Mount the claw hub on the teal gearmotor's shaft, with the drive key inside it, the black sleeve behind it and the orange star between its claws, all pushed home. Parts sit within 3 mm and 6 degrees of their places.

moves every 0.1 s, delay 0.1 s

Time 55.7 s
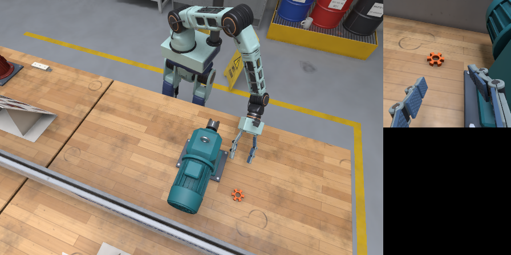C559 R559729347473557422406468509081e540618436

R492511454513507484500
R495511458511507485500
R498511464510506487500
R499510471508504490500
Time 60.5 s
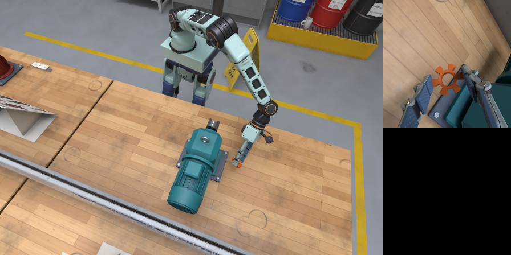C559 R558733350467578446443438446056e528621426

R501496533506481520500
R501497534505481519500
R501496536505481519500
R500496538506481519500
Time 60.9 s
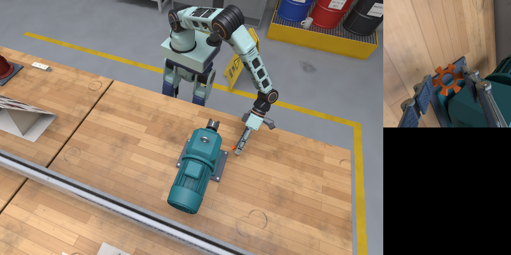C559 R559731367462570440487432428056e535615434

R499496538506481519500
R497497538506481520500
R495497537506482520500
R492497536506482519500
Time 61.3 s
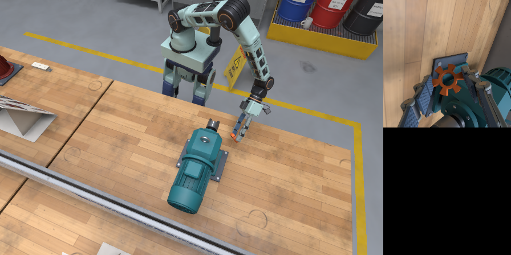C559 R558730382460565435524439425056e538611439

R489495533505482519500
R486495531505482520500
R482495527506482520500
R478495523506481520500
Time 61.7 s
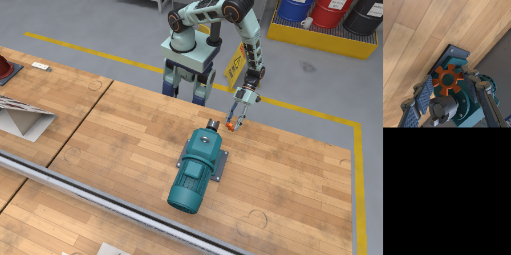C559 R551727398463558427565461435056e542606446

R475495519505482519500
R473494516505482520500
R474494512504484518500
R477495509503486515500
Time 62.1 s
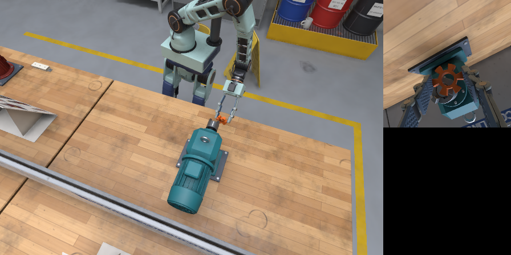C559 R541725404467554422587484453056e542604449

R483497506503490511500
R488498504502494507500
R494499502501497504500
hold
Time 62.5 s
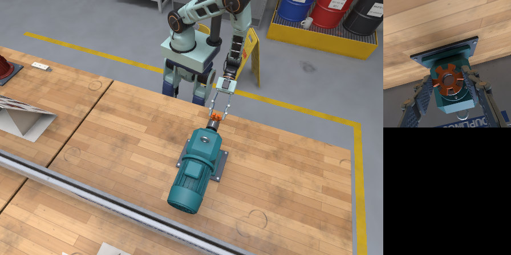C559 R534724407471552419594500466056e542602450

hold
R499500497
R498500494
R497499491501500500500
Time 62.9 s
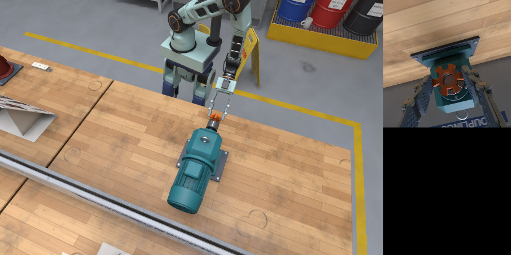C559 R534724406471552419594500466056e542602450

R497499489
R497499490501500500500
R497500491
R497500493
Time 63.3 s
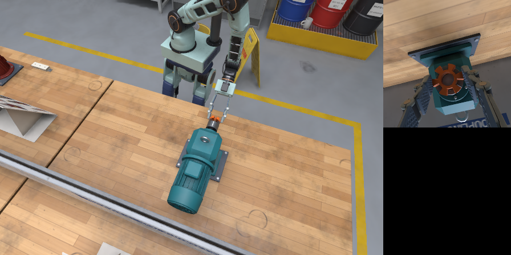C559 R532724401471553420594500466056e539600448

R497500493
R497500493
R497500493
R498500495
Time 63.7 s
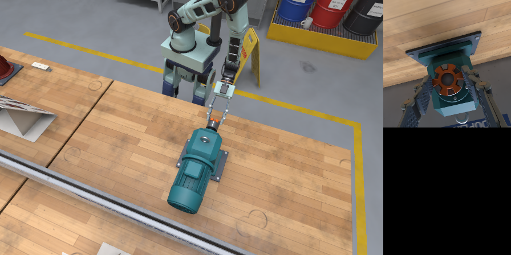C559 R531724399471553420594500466056e537600447

hold
R499500496
hold
hold
R500500499500500500500
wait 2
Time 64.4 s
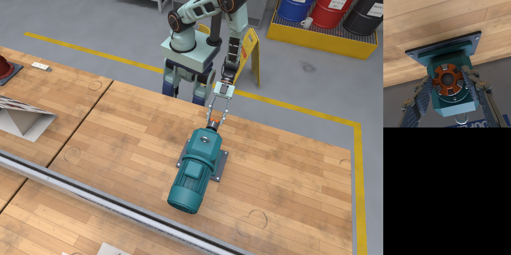C559 R531724399471553420594500467056e537600447

hold
R500500500
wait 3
R500500500500500500513
hold
hold
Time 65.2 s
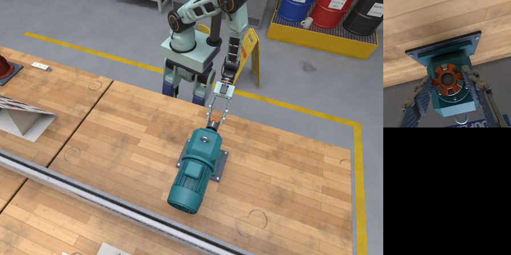C559 R531724398471553420594500466060e537600447

hold
R500500500500500500503
R501499502
R502497506500501500506
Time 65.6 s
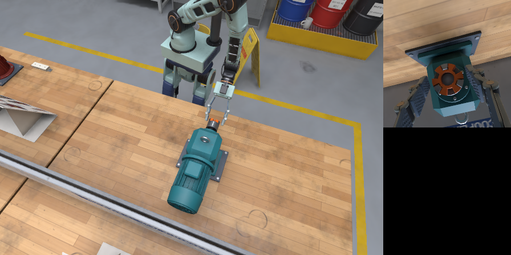C559 R531724399471553420594500466072e537600447

R505494515
R509491523499500501508
R511489528
R511490528500501500505
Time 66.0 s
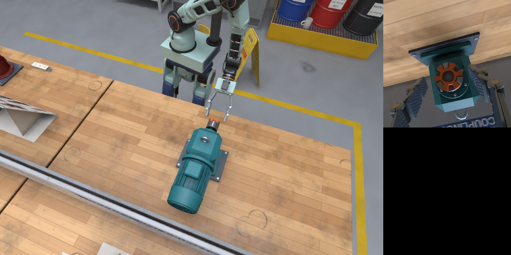C559 R533721405471552420594501466084e539598451

R509492523
R507494517
R503497508
hold
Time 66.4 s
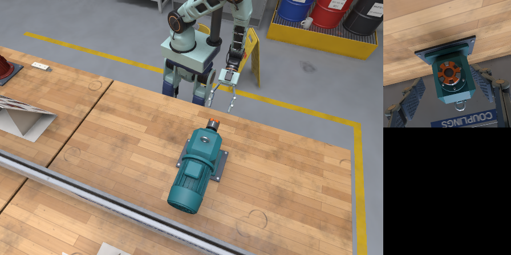C559 R538717416470553420594501465089e541595457

hold
R500500500
hold
hold
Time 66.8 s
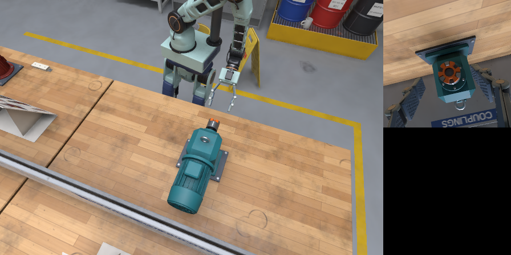C559 R537717416470553420594501465089e541595457

hold
hold
hold
hold
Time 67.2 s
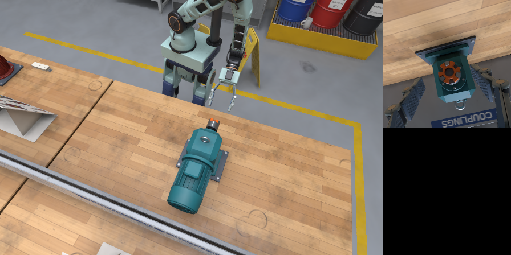C559 R537717416470553420594501465089e541595457

hold
